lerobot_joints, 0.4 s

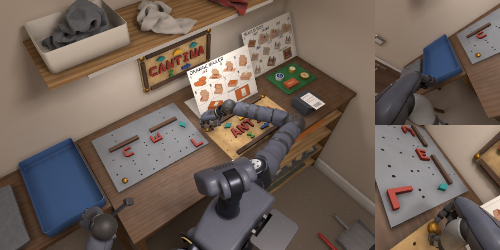R joints 64 91 -69 110 88 -48 1, 477 -426 28, -1 1 -100, 95 31 -1, 13, tips 15 27 124, 15 65 125, 7 45 62, -10 43 56, -22 41 51. L joints 116 82 -68 135 97 -99 53, 360 300 253, 0 0 -100, -100 0 0, 96, tips 15 12 123, 21 -106 124, 4 -106 125, -13 -107 122, -28 -104 102. Torso joints 572. Base. Camera -139 368 1246, 45 -46 -76, -74 -67 -3
{"right_j1.pos": 63.8, "right_j2.pos": 90.7, "right_j3.pos": -69.1, "right_j4.pos": 109.6, "right_j5.pos": 88.3, "right_j6.pos": -48.2, "right_j7.pos": 1.1, "right_grip.pos": 14, "right_thumb_x.pos": 15.2, "right_thumb_y.pos": 26.5, "right_thumb_z.pos": 123.8, "right_index_x.pos": 15.2, "right_index_y.pos": 65.2, "right_index_z.pos": 125.2, "right_middle_x.pos": 6.7, "right_middle_y.pos": 44.9, "right_middle_z.pos": 62.3, "right_ring_x.pos": -10.1, "right_ring_y.pos": 43.3, "right_ring_z.pos": 55.8, "right_little_x.pos": -21.7, "right_little_y.pos": 41.4, "right_little_z.pos": 51.3, "left_j1.pos": 115.8, "left_j2.pos": 81.6, "left_j3.pos": -68.1, "left_j4.pos": 134.5, "left_j5.pos": 96.7, "left_j6.pos": -98.8, "left_j7.pos": 53.1, "left_grip.pos": 100, "left_thumb_x.pos": 15.1, "left_thumb_y.pos": 12.0, "left_thumb_z.pos": 123.1, "left_index_x.pos": 21.1, "left_index_y.pos": -105.7, "left_index_z.pos": 124.2, "left_middle_x.pos": 4.0, "left_middle_y.pos": -106.2, "left_middle_z.pos": 125.3, "left_ring_x.pos": -12.5, "left_ring_y.pos": -106.9, "left_ring_z.pos": 121.6, "left_little_x.pos": -28.1, "left_little_y.pos": -104.4, "left_little_z.pos": 102.2, "t1.pos": 571.9, "forward.pos": 0.0, "left.pos": 0.0, "turn_left.pos": 0.0}

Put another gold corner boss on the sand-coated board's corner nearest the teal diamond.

{"right_j1.pos": 65.0, "right_j2.pos": 91.2, "right_j3.pos": -67.5, "right_j4.pos": 110.1, "right_j5.pos": 89.4, "right_j6.pos": -50.8, "right_j7.pos": 1.1, "right_grip.pos": 19, "right_thumb_x.pos": 15.2, "right_thumb_y.pos": 24.0, "right_thumb_z.pos": 123.9, "right_index_x.pos": 15.2, "right_index_y.pos": 69.3, "right_index_z.pos": 125.2, "right_middle_x.pos": 6.7, "right_middle_y.pos": 44.9, "right_middle_z.pos": 62.2, "right_ring_x.pos": -10.2, "right_ring_y.pos": 43.6, "right_ring_z.pos": 55.5, "right_little_x.pos": -21.4, "right_little_y.pos": 41.3, "right_little_z.pos": 51.3, "left_j1.pos": 115.8, "left_j2.pos": 81.6, "left_j3.pos": -68.1, "left_j4.pos": 134.5, "left_j5.pos": 96.7, "left_j6.pos": -98.8, "left_j7.pos": 53.1, "left_grip.pos": 100, "left_thumb_x.pos": 15.1, "left_thumb_y.pos": 12.0, "left_thumb_z.pos": 123.1, "left_index_x.pos": 21.1, "left_index_y.pos": -105.7, "left_index_z.pos": 124.2, "left_middle_x.pos": 4.0, "left_middle_y.pos": -106.2, "left_middle_z.pos": 125.3, "left_ring_x.pos": -12.5, "left_ring_y.pos": -106.9, "left_ring_z.pos": 121.6, "left_little_x.pos": -28.1, "left_little_y.pos": -104.4, "left_little_z.pos": 102.2, "t1.pos": 571.9, "forward.pos": 0.0, "left.pos": 0.0, "turn_left.pos": 0.0}
